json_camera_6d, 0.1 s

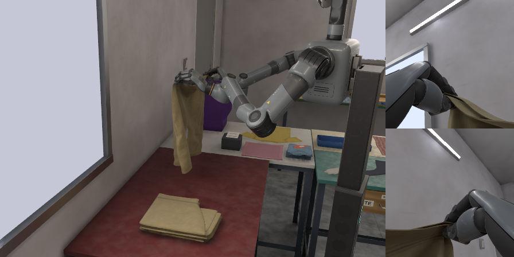R 72 -286 2103, -89 7 46, 2 -98 21, 0, tips 16 39 124, 24 52 125, 6 51 126, -13 47 121. L -65 -226 1809, -91 12 39, 33 80 51, 0, tips 14 -40 124, 24 -52 125, 6 -52 125, -13 -47 120. Base. Camera 911, 3 -95 -32
{"right": {"position": [0.072, -0.286, 2.103], "rotation": [-0.461, -0.194, -0.866, 0.023, -0.978, 0.207], "gripper": 0.000, "thumb": [0.016, 0.039, 0.124], "index": [0.024, 0.052, 0.125], "middle": [0.006, 0.051, 0.126], "ring": [-0.013, 0.047, 0.121]}, "left": {"position": [-0.065, -0.226, 1.809], "rotation": [0.244, -0.593, 0.767, 0.325, 0.796, 0.511], "gripper": 0.000, "thumb": [0.014, -0.040, 0.124], "index": [0.024, -0.052, 0.125], "middle": [0.006, -0.052, 0.125], "ring": [-0.013, -0.047, 0.120]}, "base": [0.000, 0.000, 0.000]}

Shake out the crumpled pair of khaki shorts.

{"right": {"position": [0.069, -0.316, 2.107], "rotation": [-0.460, -0.088, -0.884, -0.016, -0.994, 0.107], "gripper": 0.000, "thumb": [0.021, 0.073, 0.108], "index": [0.023, 0.034, 0.117], "middle": [0.006, 0.038, 0.120], "ring": [-0.013, 0.048, 0.121]}, "left": {"position": [-0.073, -0.221, 1.808], "rotation": [0.314, -0.589, 0.745, 0.319, 0.804, 0.501], "gripper": 0.000, "thumb": [0.021, -0.074, 0.107], "index": [0.022, -0.031, 0.115], "middle": [0.006, -0.041, 0.119], "ring": [-0.013, -0.047, 0.120]}, "base": [0.000, 0.000, 0.000]}
